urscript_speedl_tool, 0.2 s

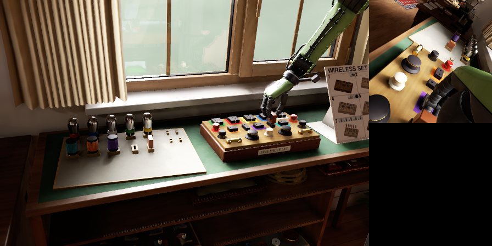R 349 469 1090, -2 100 -1, -95 -2 -31, 11, tips 15 33 124, 23 60 125, 6 59 124, -10 43 56. Base. Camera 569, 1 43 91, 100 -3 0

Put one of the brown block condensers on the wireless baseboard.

speedl(in_tool([0.001, -0.004, 0.023, -0.03, -0.03, 0.04]), a=5)
rq_move(255)
set_thumb([0.004, 0.054, -0.025])
set_index([-0.007, -0.028, -0.011])
set_middle([-0.003, -0.022, -0.009])
set_ring([0.000, 0.000, 0.000])
set_base([0.000, 0.000, 0.00])
